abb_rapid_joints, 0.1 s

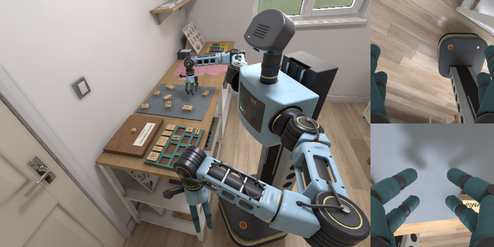R joints 101 122 -101 105 -95 89 -65, 235 -595 77, 0 1 -100, -67 -74 -1, 32, tips 19 -24 131, 19 24 131, -19 24 130, -19 -24 131. L joints 100 68 -89 112 97 -98 135, 431 286 181, 0 0 -100, 0 -100 0, 112, tips 19 66 131, 19 -66 131, -19 -66 131, -19 66 131. Torso joints 664. Base. Camera 464 582 777, -9 -77 -64, -97 22 -12
T_ROB_R: MoveAbsJ [100.8,122.4,-101.4,105.0,-95.4,89.2,-64.7], vmax, fine, tool0;
T_ROB_R: g_MoveTo 32.2;
T_ROB_R: Set_thumb [18.9,-24.1,130.6];
T_ROB_R: Set_index [18.6,24.3,130.7];
T_ROB_R: Set_middle [-18.6,24.4,130.4];
T_ROB_R: Set_ring [-18.6,-24.2,130.6];
T_ROB_L: MoveAbsJ [99.6,67.9,-88.6,112.3,97.4,-98.1,135.0], vmax, fine, tool0;
T_ROB_L: g_MoveTo 111.7;
T_ROB_L: Set_thumb [18.6,66.1,131.0];
T_ROB_L: Set_index [18.6,-66.1,131.0];
T_ROB_L: Set_middle [-18.6,-66.1,131.0];
T_ROB_L: Set_ring [-18.6,66.1,131.0];
Set_torso [664.4];
Set_base [0.0,0.0,0.0];

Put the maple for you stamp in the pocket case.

T_ROB_R: MoveAbsJ [101.3,121.9,-100.2,90.7,-96.0,89.1,-84.1], vmax, fine, tool0;
T_ROB_R: g_MoveTo 32.9;
T_ROB_R: Set_thumb [18.9,-25.0,130.5];
T_ROB_R: Set_index [18.6,25.2,130.6];
T_ROB_R: Set_middle [-18.6,24.2,130.4];
T_ROB_L: MoveAbsJ [99.7,67.8,-88.6,112.3,97.4,-98.2,135.1], vmax, fine, tool0;
Set_base [0.0,-0.1,0.0];
